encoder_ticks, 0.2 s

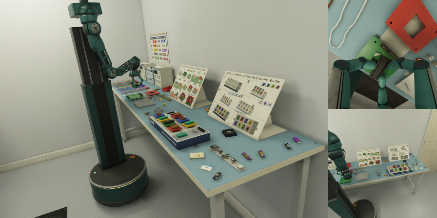R joints -98 7 102 40 -99 109, -40 336 106, 0 1 -100, 100 -2 0, 31, tips 0 -25 136, 19 11 136, -20 12 136. Torso joints 833. Base. Camera 1726 -508 509, -80 51 -32, 56 82 -11
928,2130,3210,2499,926,3290,31,0,-25,136,19,11,136,-20,12,136,833,0,0,2048

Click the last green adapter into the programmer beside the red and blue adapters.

929,2131,3210,2500,925,3289,16,0,-23,135,18,8,135,-20,9,135,833,-14,0,2001
